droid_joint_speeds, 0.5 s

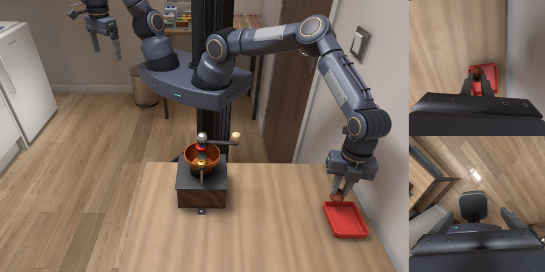R joints -4 17 33 106 -26 74 47, 367 -87 1129, 0 0 -100, 0 -100 0, 110. L joints 87 52 45 53 -47 70 -26, 267 746 902, 0 0 -100, -40 91 0, 18. Torso joints 583. Base. Camera 924 778 1500, -63 -49 -61, -61 79 0

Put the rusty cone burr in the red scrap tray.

[0.00, 0.00, 0.00, 0.01, 0.00, -0.01, 0.00, 0.00, -0.32, 0.26, -0.19, -0.70, 0.09, 0.25, 1.18, 0.91, 0.002, 0.000, 0.000, 0.000]
